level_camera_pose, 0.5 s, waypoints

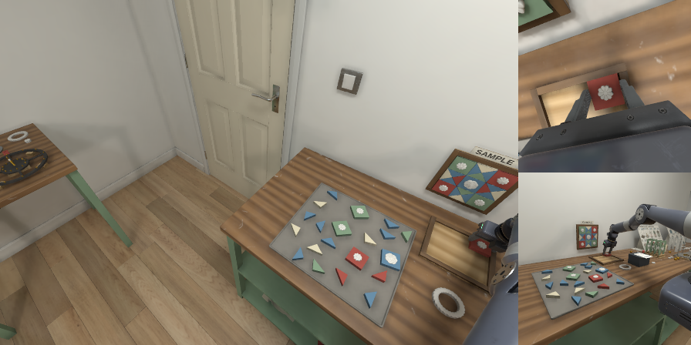R 780 735 403, 23 93 29, 78 0 -62, 56. Base. Camera 771, 0 70 72, 100 0 0
R695684351523593529578500438056 B500500500

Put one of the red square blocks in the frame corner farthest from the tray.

R695685351523593529578500438066
